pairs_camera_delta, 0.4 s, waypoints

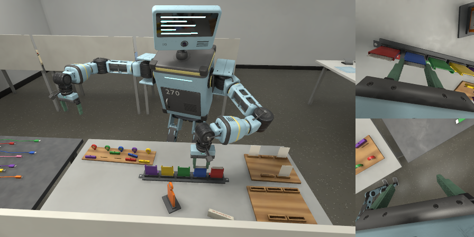R -654 -48 1187, -1 84 55, -95 -19 27, 110. L 115 235 945, -1 83 56, -100 -3 2, 53. Base. Camera 816, 1 -83 -55

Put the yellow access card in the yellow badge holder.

R: position x=+0 y=+0 z=+0 | L: position x=+0 y=-2 z=-1 grip=+15 | base forward=+0 left=+0 turn_left=+0.0
